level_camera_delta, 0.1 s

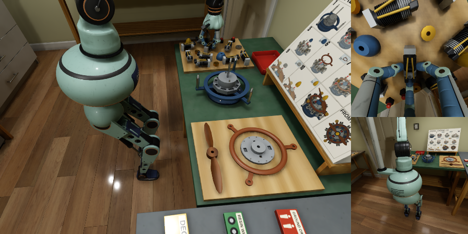R 159 506 938, -1 100 0, -41 0 91, 28, tips 0 -22 147, 21 12 147, -18 11 146. Base. Camera 1342, -3 74 67, 100 4 0

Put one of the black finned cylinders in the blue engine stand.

R500500500500500500480t500509496i487492494m511493494 B500500500
